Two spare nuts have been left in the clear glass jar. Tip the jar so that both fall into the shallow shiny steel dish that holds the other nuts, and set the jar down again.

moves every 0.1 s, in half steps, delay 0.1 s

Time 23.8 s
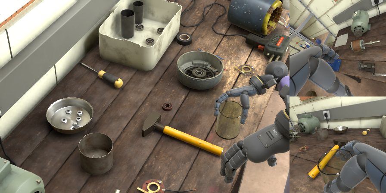C542 R572758519471567432407496536067t516499606i526582607m507582607e650769495 L555683405501600500594499533083t517511604i526408607m507408607e602653341

hold
hold
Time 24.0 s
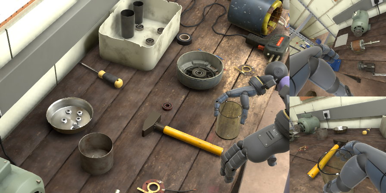C542 R572758519471567432407496536067t517499606i526582607m507582607e650769495 L555683405501600500594499533083t517511604i526408607m507408607e602653341

R502498499
hold
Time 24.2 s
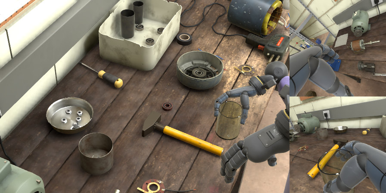C542 R572758519471567432407496536067t517499606i526582607m507582607e650768495 L555683405501600500594499533083t517511604i526408607m507408607e602653341

hold
hold
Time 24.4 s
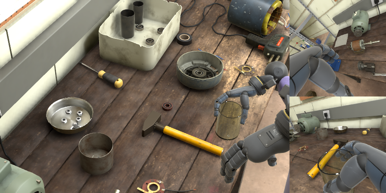C542 R572758519471567432407496536067t517499606i526582607m507582607e650768495 L555683405501600500594499533083t517511604i526408607m507408607e602653341

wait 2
Rt500522500i500484499m500492500
Rt500504500i500497500m500499500
R503498501t500498500i500502500m500502500
R504498503t500497500i500504500m500504500
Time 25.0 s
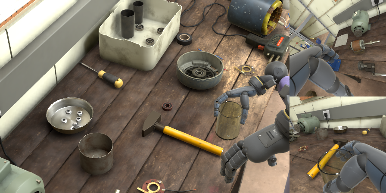C542 R572758519471567432407496536069t517498605i526583607m507583607e650769495 L555683405501600500594499533083t517511604i526408607m507408607e602653341

Rt500493499i500508500m500508500
R505496502t500491498i500509500m500507500
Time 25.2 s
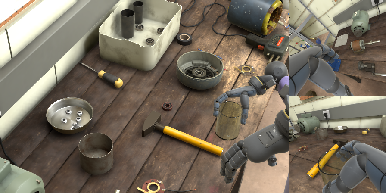C542 R572759520471567432407496536073t517496605i526585607m507585607e650768495 L555683405501600500594499533083t517511604i526408607m507408607e602653341

R507492510t500494499i500505500
R511486519
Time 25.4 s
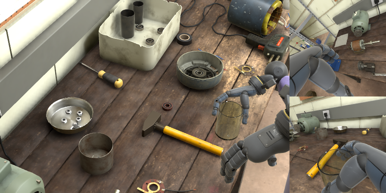C542 R573758520471567432407496536083t517490604i526591607m507591607e650768496 L555683405501600500594499533083t517511604i526408607m507408607e602653341

R517470536
R521454548
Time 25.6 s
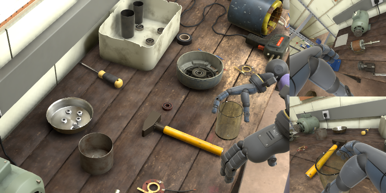C542 R574757523471567432407496536083t517488604i526592607m507592607e650767500 L555683405501600500594499533083t517511604i526408607m507408607e602653341

R523438551
R521428548
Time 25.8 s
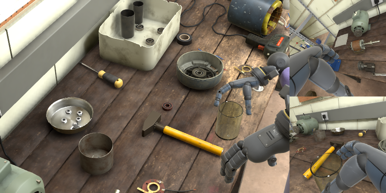C542 R575753527471567432407496536083t517488604i526592607m507592607e651765503 L555683405501600500594499533083t517511604i526408607m507408607e602653341

R519424540
R515428531e518454560
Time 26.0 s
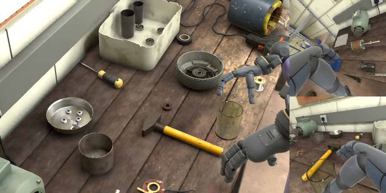C542 R577745533471567432407496536083t517488604i526592607m507592607e651762510 L555683405501600500594499533083t517511604i526408607m507408607e602653341

R511446517e521460543
R508464507
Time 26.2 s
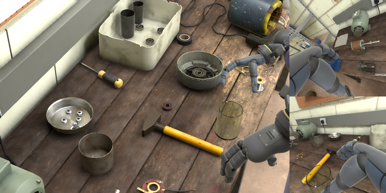C542 R579738536471567432407496536083t517488604i526592607m507592607e652757517 L555683405501600500594499533083t517511604i526408607m507408607e602653341

R504482503
R503494501
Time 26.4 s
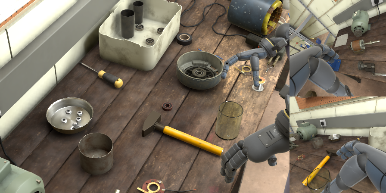C542 R580733538471567432407496536083t517488604i526592607m507592607e653754520 L555683405501600500594499533083t517511604i526408607m507408607e602653341

hold
hold
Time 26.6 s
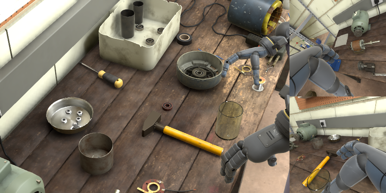C542 R579733538471567432407496536083t517488604i526592607m507592607e653754520 L555683405501600500594499533083t517511604i526408607m507408607e602653341

hold
hold
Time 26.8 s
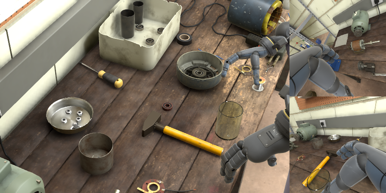C542 R580733538471567432407496536083t517488604i526592607m507592607e653754520 L555683405501600500594499533083t517511604i526408607m507408607e602653341

hold
hold
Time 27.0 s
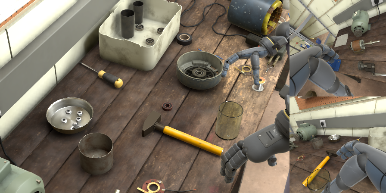C542 R580733538471567432407496536083t517488604i526592607m507592607e653754520 L555683405501600500594499533083t517511604i526408607m507408607e602653341

hold
hold
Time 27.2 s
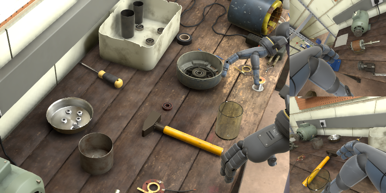C542 R580733538471567432407496536083t517488604i526592607m507592607e653754520 L555683405501600500594499533083t517511604i526408607m507408607e602653341

done
